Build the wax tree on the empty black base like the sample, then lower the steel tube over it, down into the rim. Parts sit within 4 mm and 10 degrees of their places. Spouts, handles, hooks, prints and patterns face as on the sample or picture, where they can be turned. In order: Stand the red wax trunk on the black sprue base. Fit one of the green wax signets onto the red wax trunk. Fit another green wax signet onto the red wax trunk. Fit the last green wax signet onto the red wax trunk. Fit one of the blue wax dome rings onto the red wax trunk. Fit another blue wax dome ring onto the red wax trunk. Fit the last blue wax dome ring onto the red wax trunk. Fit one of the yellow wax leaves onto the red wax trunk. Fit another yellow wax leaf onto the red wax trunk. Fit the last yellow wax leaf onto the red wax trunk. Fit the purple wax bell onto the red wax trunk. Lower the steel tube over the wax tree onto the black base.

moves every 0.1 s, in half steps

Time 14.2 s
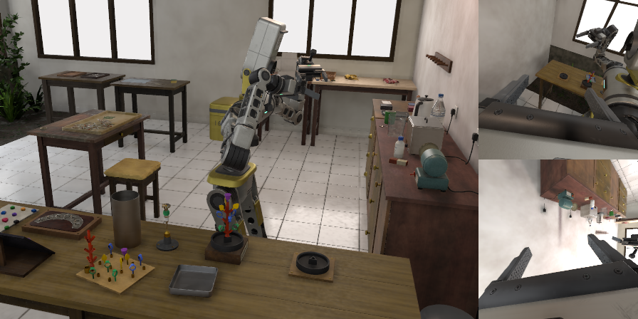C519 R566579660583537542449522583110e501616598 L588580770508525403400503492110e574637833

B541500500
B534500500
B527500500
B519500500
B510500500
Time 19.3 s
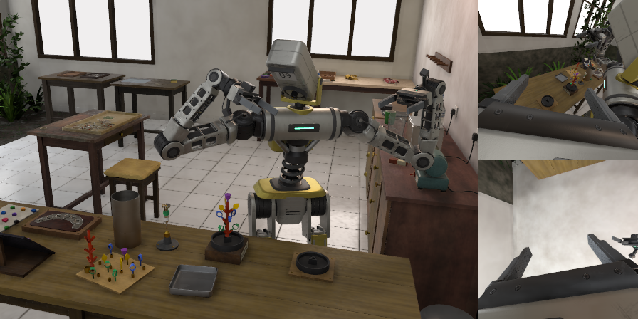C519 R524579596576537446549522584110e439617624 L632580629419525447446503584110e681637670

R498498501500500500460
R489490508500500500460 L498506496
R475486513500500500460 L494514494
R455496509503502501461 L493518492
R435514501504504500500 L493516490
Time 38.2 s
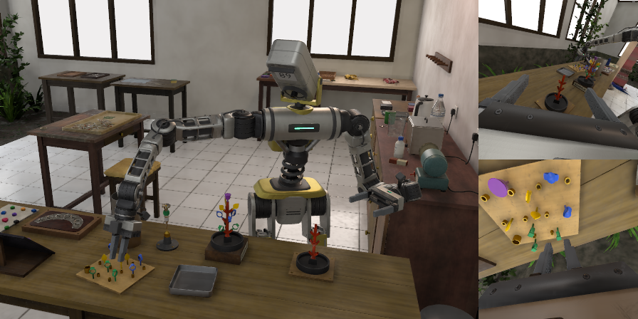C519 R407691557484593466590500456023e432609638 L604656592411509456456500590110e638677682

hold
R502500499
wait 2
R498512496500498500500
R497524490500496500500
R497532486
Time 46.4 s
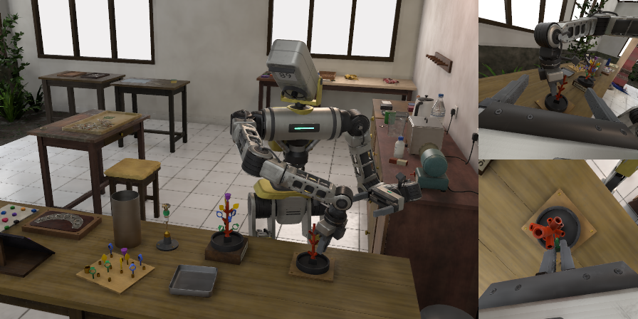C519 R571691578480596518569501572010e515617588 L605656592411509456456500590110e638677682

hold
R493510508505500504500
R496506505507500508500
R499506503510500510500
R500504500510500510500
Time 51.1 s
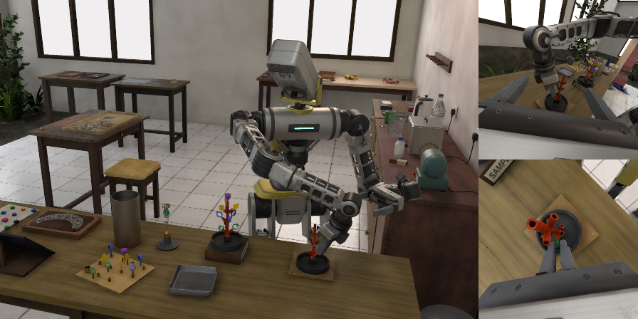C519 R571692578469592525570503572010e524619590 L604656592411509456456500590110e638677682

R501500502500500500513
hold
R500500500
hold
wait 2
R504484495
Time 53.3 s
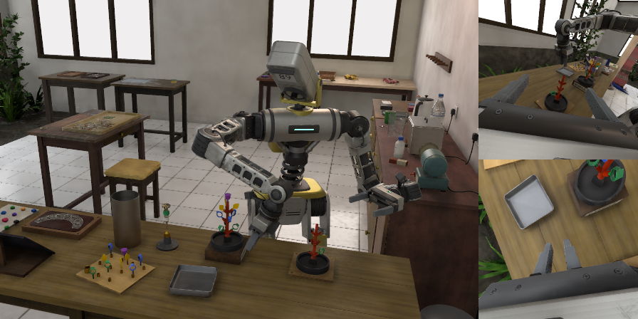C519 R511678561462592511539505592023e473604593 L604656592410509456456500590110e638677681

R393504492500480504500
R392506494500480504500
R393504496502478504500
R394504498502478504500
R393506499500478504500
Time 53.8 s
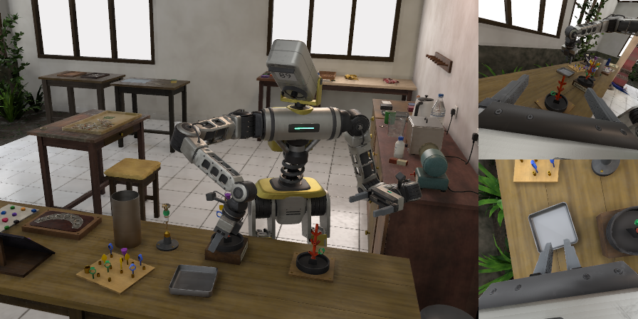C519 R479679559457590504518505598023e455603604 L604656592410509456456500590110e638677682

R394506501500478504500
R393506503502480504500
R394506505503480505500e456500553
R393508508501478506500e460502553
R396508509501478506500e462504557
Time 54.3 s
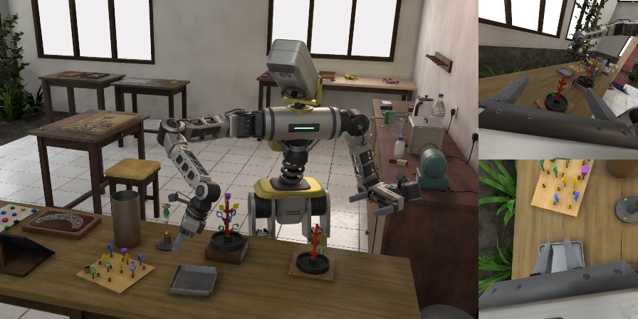C519 R450681560453588495497504600023e442604619 L605656592411509456456500590110e637676682

R395508511501478506500e463512558
R395508511501480506500e469514556
R394510514502480508500e476512552
R396512518504482507500e480510547
R401514519503486505500
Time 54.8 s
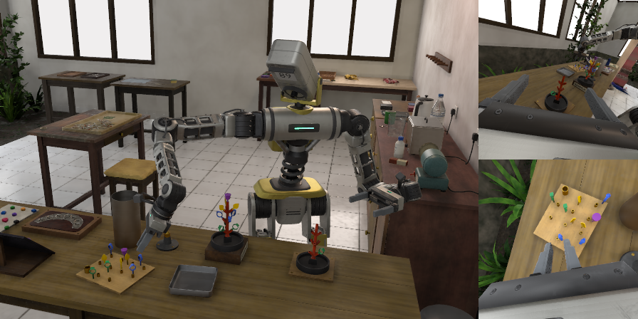C519 R421684563449585488478501598023e434607634 L604656592411509456456500590110e638677682

R407516518499492503500
R423520514498496501500
R442524511
R462524505
R478520501501500502500
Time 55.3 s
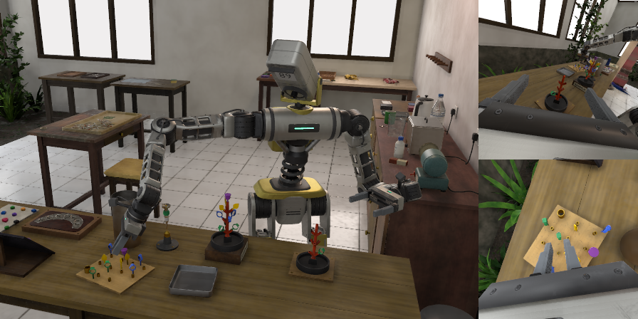C519 R402690567449585486474501597023e433608638 L604656592411509456456500590110e638677682

R490512499
hold
hold
hold
R495510498
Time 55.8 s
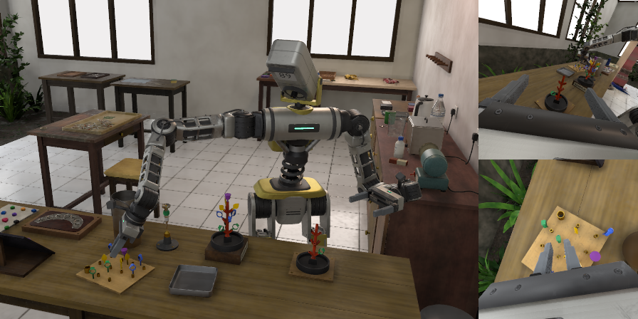C519 R401691567448585486474500597023e433608637 L604656592411509456456500590110e638677682

R487522498
R482530496
R481532494500502500500
R484528495
R486522496
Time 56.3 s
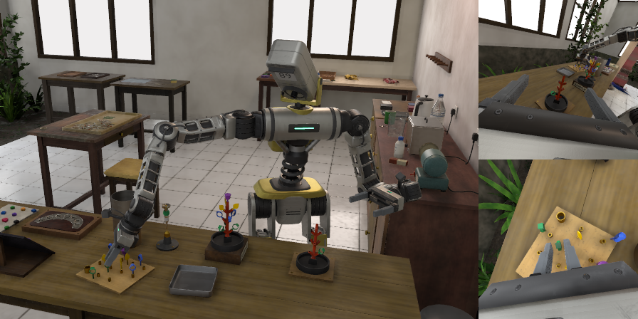C519 R396699566448585487475500597023e435610631 L604656592411509456456500590110e638677682

R490514499
R495510498
hold
hold
hold
R500500500499500498495
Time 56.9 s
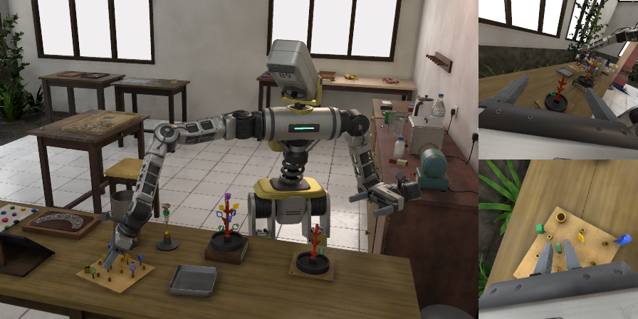C519 R395701565448585487475500597023e436611629 L604656592411509456456500590110e638677682

hold
R498500501500500500495
hold
R501500502500500500497
hold
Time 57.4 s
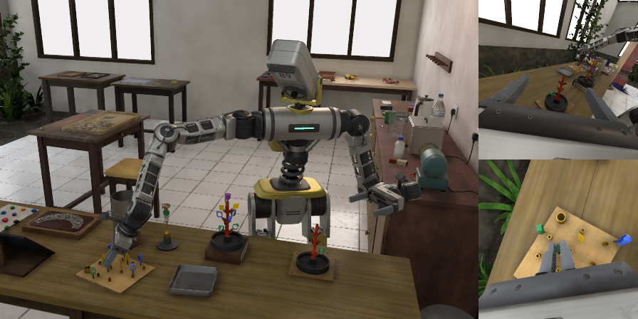C519 R395701565449585486475501597010e436611629 L604656592411509456456500590110e638677682

R500500500500500500497
hold
hold
hold
R500484500
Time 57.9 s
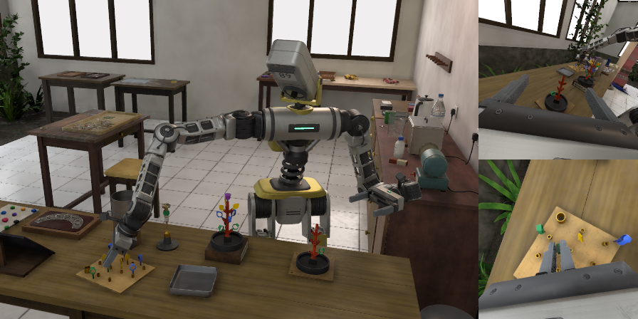C519 R395701565449585486475501597010e436611629 L604656592411509456456500590110e638677682

R504466498
R521452493
R543446488502500499500
R567448482502500495500
R587454480502500492500
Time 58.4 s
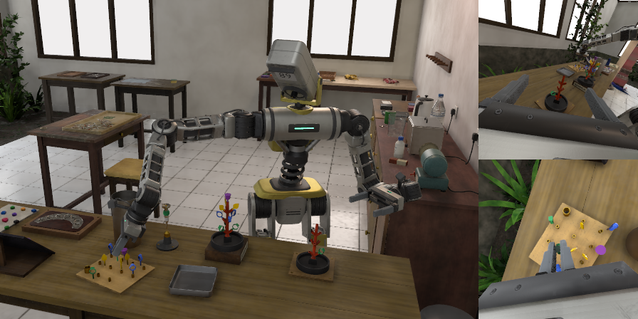C519 R406687562451586487475501597010e434608634 L604656592411509456456500590110e638677682

R598462484503500489500
R601468484504500486500
R604474487506500486500
R606478490506498486500
R605480493505500484500
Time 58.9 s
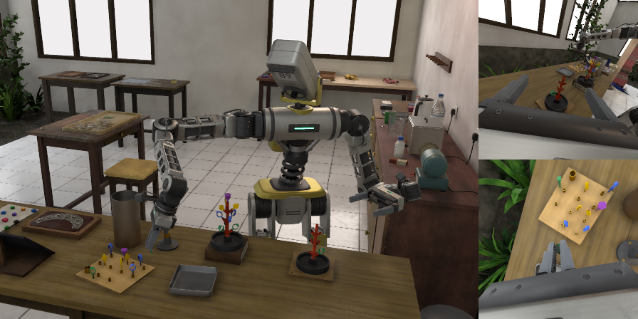C519 R432680559461591490474500597010e435606631 L604656592411509456456500590110e638677682

R606480495503500485500
R606484498504500486500
R606488499506500486500
R607490501505498484500e520488466
R608490506503498485500
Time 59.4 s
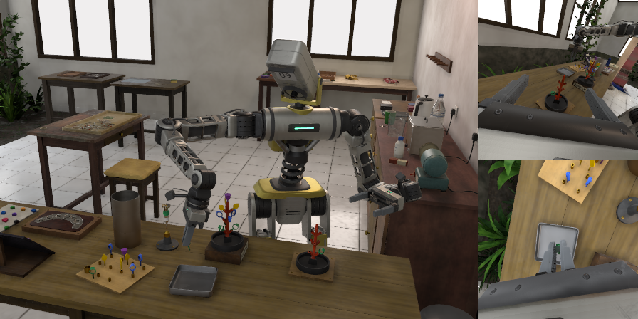C519 R464675559475597493474500596010e440604622 L604656592411509456456500590110e638677682

R607492508503500485500
R607496508506500486500
R607498508506500486500
R607500513503500485500
R606502515503498485500e531494465
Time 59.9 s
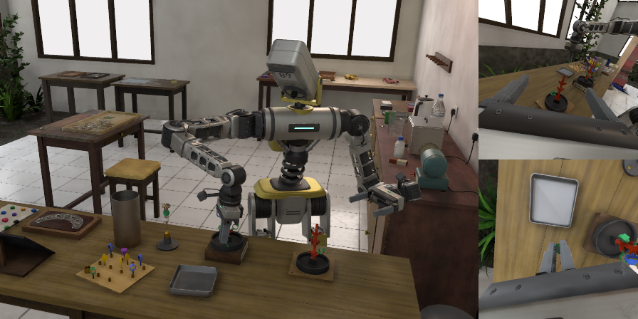C519 R493675562489599497474500596010e447604612 L604656592411509456456500590110e637677682

R605504518505498484500
R605504518505500484500
R607508522503500485500
R605512525504500486500
R603514526503498485500
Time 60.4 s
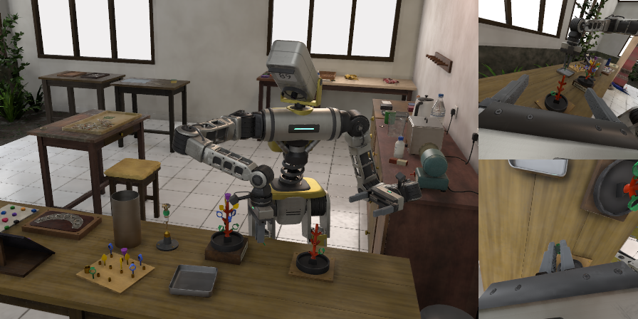C519 R522677568502600501473499596010e458605602 L604656592411509456456500590110e638677681

R601516527503498485500
R600518530503500485500e551512468
R595522533504500486500
R585524531504500491500
R570524528502500495500
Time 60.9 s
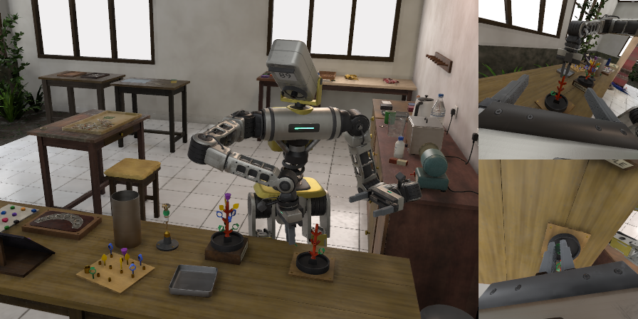C519 R547682576513599505472499596010e472609593 L604656592411509456456500590110e638677682

R555522522
R539522518
R524518510
R512510505
hold
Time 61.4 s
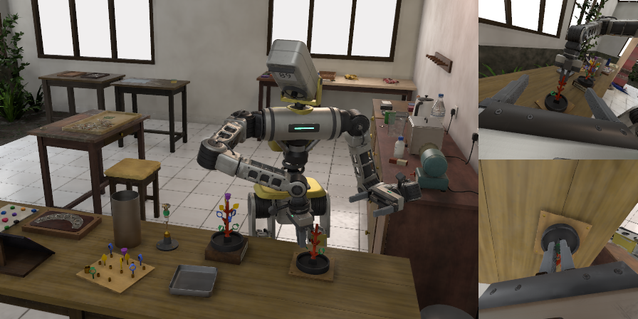C519 R555687580514599504472500596010e479612591 L604656592411509456456500590110e638677682

hold
hold
R502506499500500496500
R504510500498500492500
R504510500
R505508502
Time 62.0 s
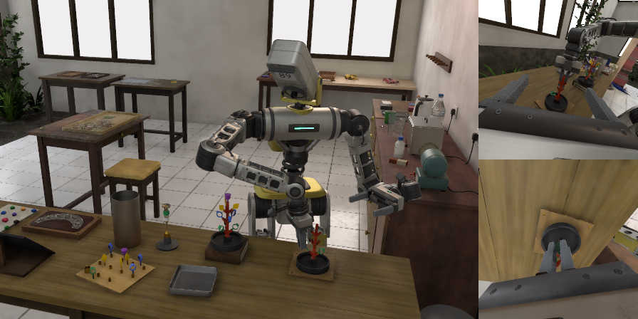C519 R556688579517598503472502596010e478614591 L604656592411509456456500590110e638677682

R506508503
R508508502
R507506501499500503500
R507504501497500504500
R511508503498500505500
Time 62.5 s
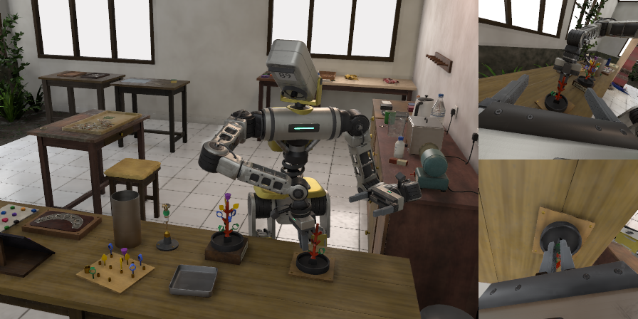C519 R558690580516599503472502596010e481615590 L604656592411509456456500590110e638677682

R516514505498500505500
R516516505
R515514506499500503500
R515518506
R516520505502498499500
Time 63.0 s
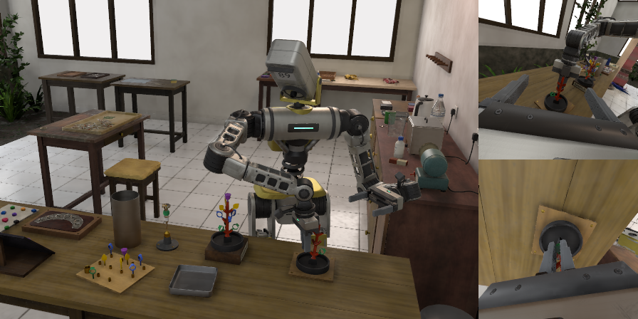C519 R559691580511599501473502596010e485615589 L604656592410510456456500590110e637677682

R515520508
R514520509
R511516508
R507510508502498495500
R503506505503498494500
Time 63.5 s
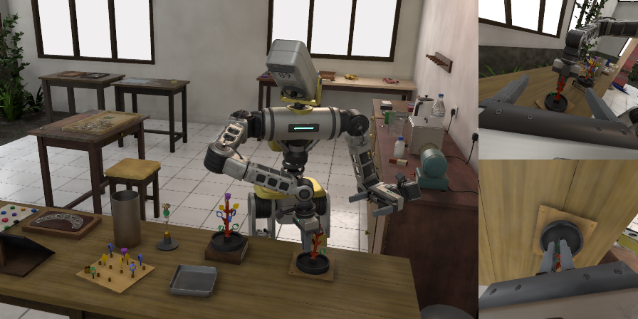C519 R559691580512599501472502596010e485615589 L604656592411509456456500590110e637677682

R500504504504500491500
R496502502503500489500
R495502503503500489500
R496500502503500494500
hold
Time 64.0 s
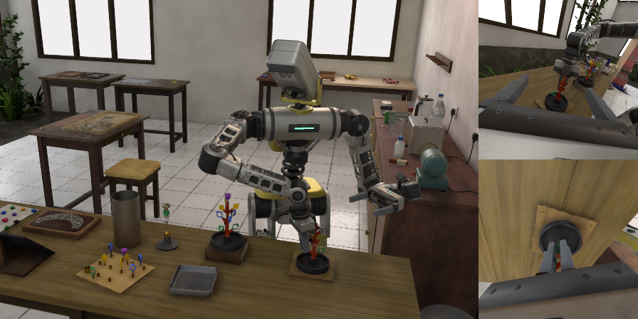C519 R558692580519598503472502596010e480616591 L605656592411509456456500590110e638677682

hold
hold
R500500500500500500513
hold
hold
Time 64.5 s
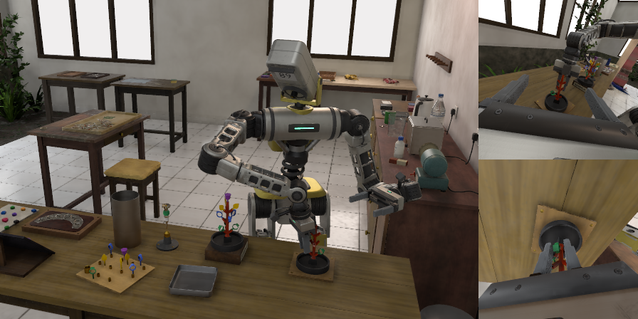C519 R558692580519598504472502596023e480616591 L604656592411509456456500590110e638677682

hold
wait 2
R497486499
R489470497
R469464485
R445468473e454472516
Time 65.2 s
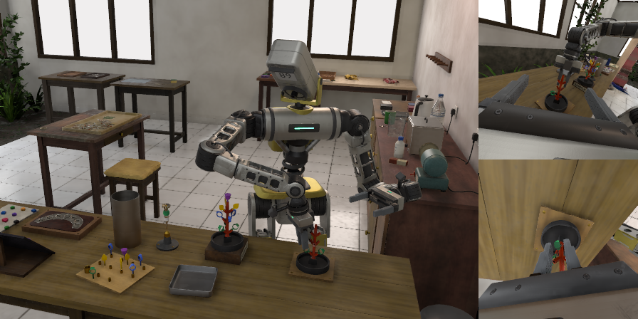C519 R555686579519598504472502596023e477613592 L605656592411509456456500590110e638677682

R421478463500500504500
R407488459499500510500
R399496461499502514500
R396498463497502515500
R395500466497502515500
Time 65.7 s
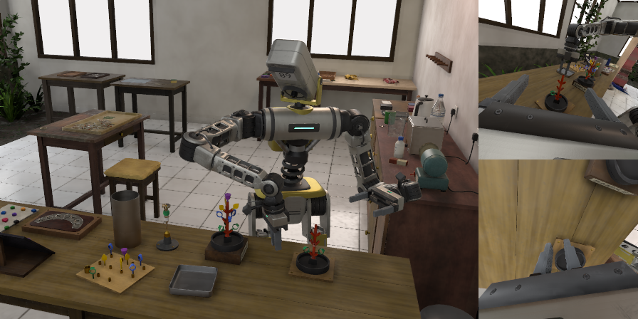C519 R530683569510599502473501596023e463609599 L605656592411509456456500590110e637677682

R396500467498502517500
R396502472498502517500
R394502473498504517500
R394502476496504518500e467488527
R395502477495502516500e471488527
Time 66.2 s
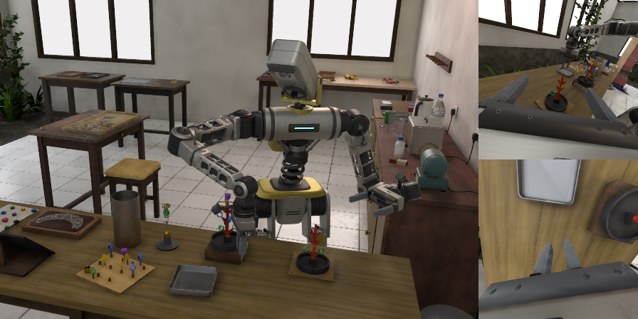C519 R504683561496600500475499597023e453607606 L604656592411509456456500590110e637677682

R395502477497502515500
R392504481498502517500
R391504484496502518500
R394504485495502516500
R393504487497502515500
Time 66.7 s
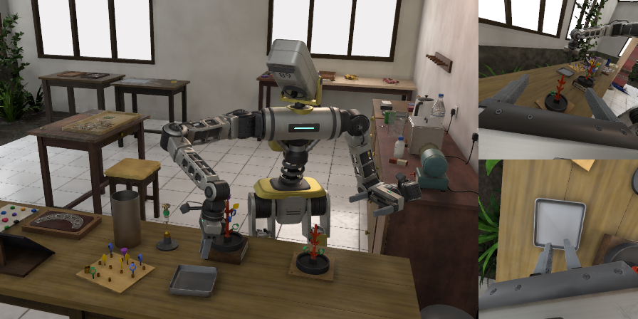C519 R472684556480598496478499597023e445606614 L604656592411509456456500590110e637676682

R392504490497502515500
R393504492495502516500
R391504493495502516500
R391504495497502515500e486498517
R392504497495502516500
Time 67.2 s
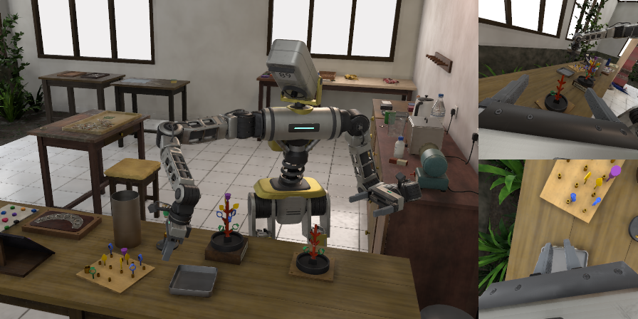C519 R443685554466594494480499598023e441607621 L604656592411509456456500590110e637677682

R393504499495502516500
R392506502495504516500
R393508503495504516500
R395508507495502516500
R398508509496500514500
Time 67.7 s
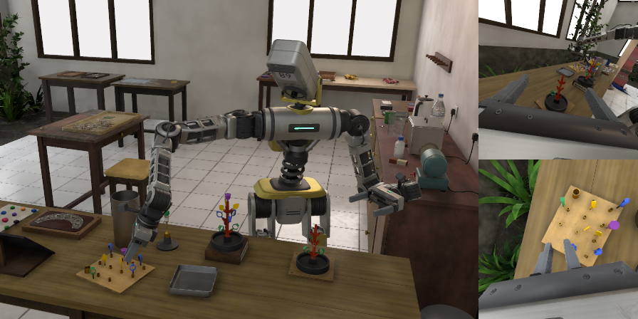C519 R413687554452587491482500598023e438609625 L604656592411509456456500590110e638677682

R405508510499500510500
R422510510499500507500
R439512508
R457514505
R474514503
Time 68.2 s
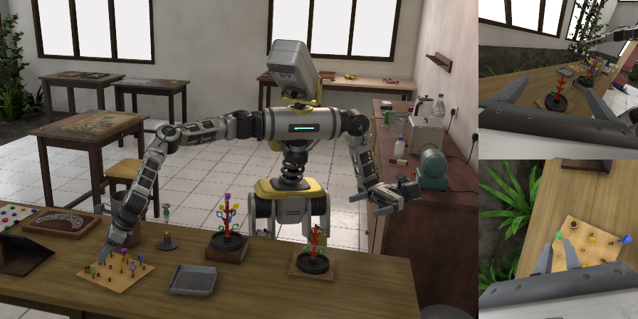C519 R393690557448585490482500598023e439611624 L604656592411509456456500590110e638677682

R487510500
hold
hold
hold
hold
R495510498500502500500
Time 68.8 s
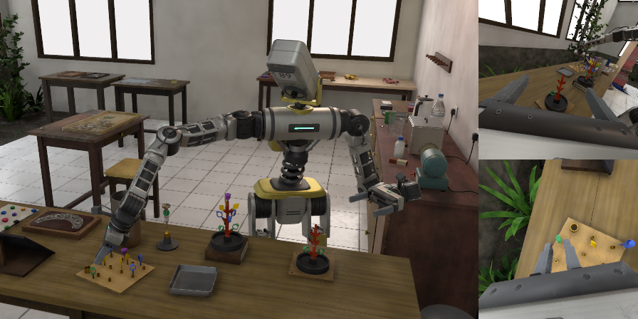C519 R392692557448585490482500598023e439612624 L604656592411509456456500590110e638677682

R489522497
R485530497500502500500
R481530499
R483528498
R486522499
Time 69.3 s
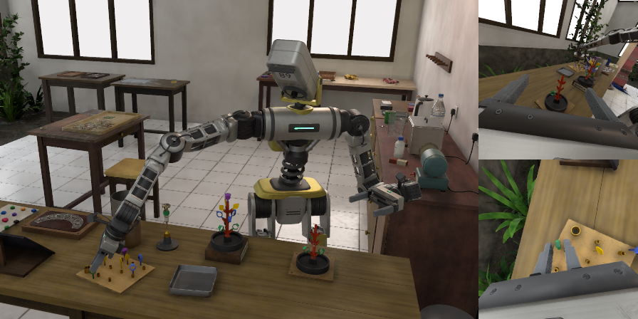C519 R387699556447585491484500599023e443618619 L604656592411509456456500590110e638677682

R492514498
R495508498
R497504499
hold
hold
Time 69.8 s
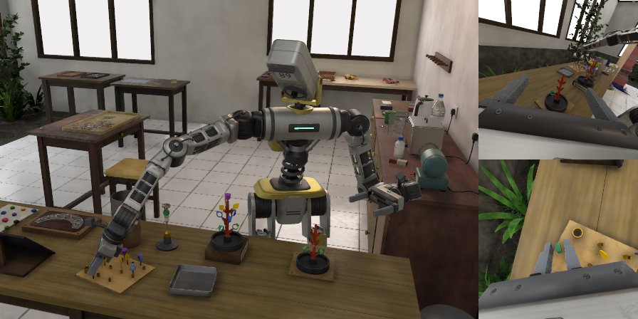C519 R386701556447585491484500599023e445620617 L604656592411509456456500590110e638677682

R500500500500500500495
hold
R500500500500500500495
hold
R500500500500500500496
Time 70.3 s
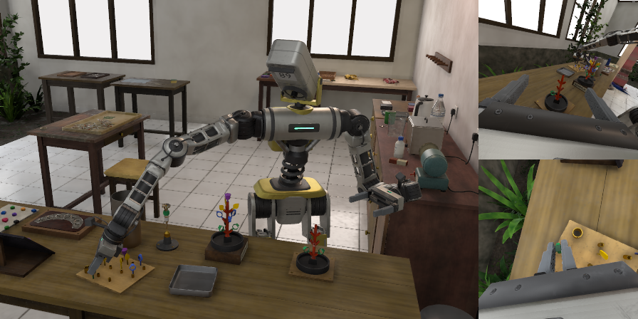C519 R386701556447585491484500599013e445620617 L604656592411509456456500590110e638677682

hold
R500500500500500500497
hold
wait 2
R500484500
R503466501
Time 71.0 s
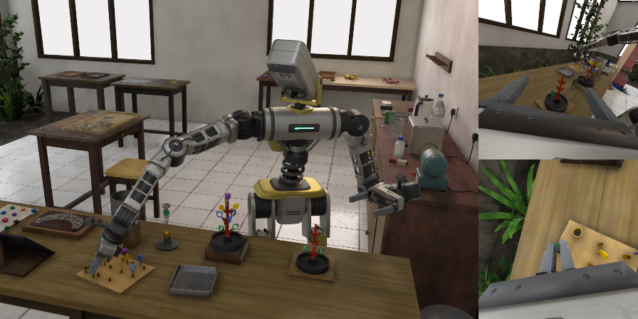C519 R386700556448585491484500599010e444619617 L604656592411509456456500590110e638677682

R516446505500502500500e474454528
R537436510499504498500e467446540
R559434513495510496500
R577436516490514494500
R585442518486520491500
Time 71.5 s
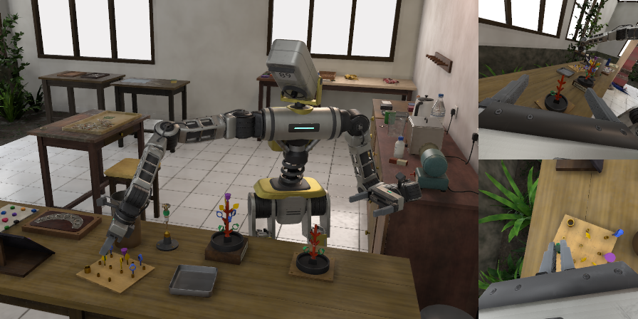C519 R398683559449586491490505599010e436608629 L604656592410509456456500590110e637676682

R586448520485526490500
R587454519484528488500
R589460518484528488500
R590464520486528487500
R590466520486528487500
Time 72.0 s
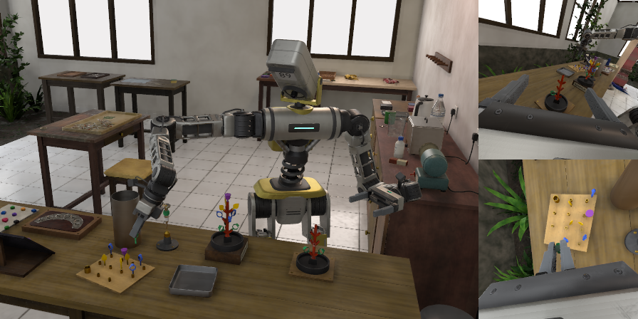C519 R420672563455589490513518598010e432606639 L604656592410509456456500590110e637676682

R593470520486530487500
R593474520487530489500
R595476519489528488500
R597480520488528486500
R596484521489530488500
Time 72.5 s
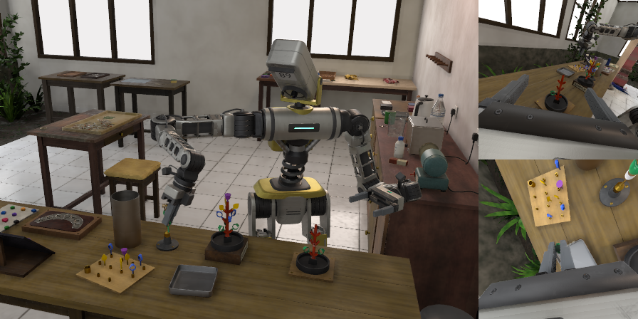C519 R445664569462592489540527587010e432605638 L604656592411509456456500590110e637676682

R596486521489530488500
R597488520489530488500e513486470
R596488521489530488500e514482467
R595492519491530487500
R596496521491530487500
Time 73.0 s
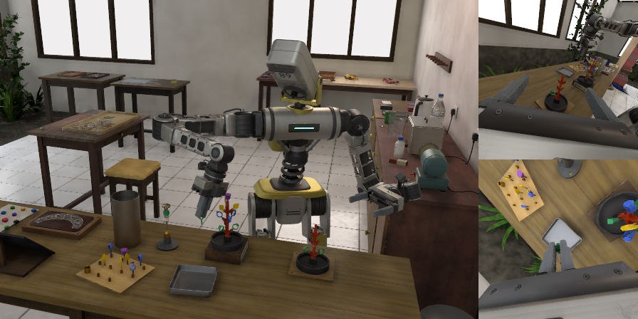C519 R474660575470595488568530567010e436602629 L604656592410509456456500590110e637677682

R597498520491530487500
R597500520491532487500
R597504520492532486500
R597506520493530488500e543488440
R597508520493530488500e551490438
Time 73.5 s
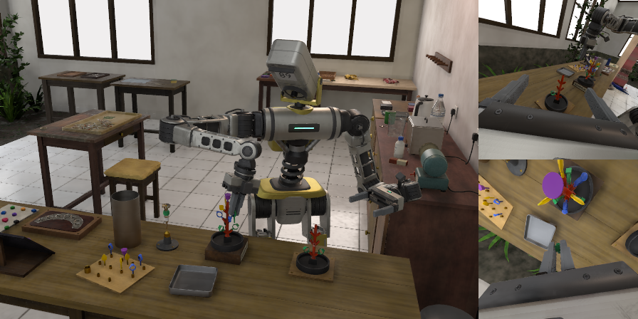C519 R500660581478597488587525543010e446600614 L604656592411509456456500590110e637676682

R596512521492532486500e557494442
R595516519492532486500e563500443
R595516519493532488500e565504444
R595520519495532487500e572506448
R595524519495530487500e572510452
